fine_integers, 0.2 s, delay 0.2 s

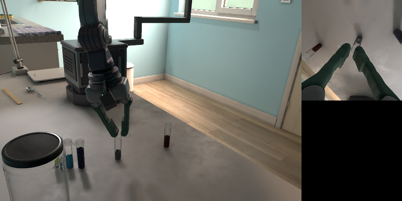R 422 -133 86, 6 22 -97, -64 -74 -21, 8. Camera 868 -379 371, -74 55 -38, 58 81 4
42218,-13280,8624,-27347,10018,222,757

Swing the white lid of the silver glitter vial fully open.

42217,-13157,8775,-27331,10008,277,900
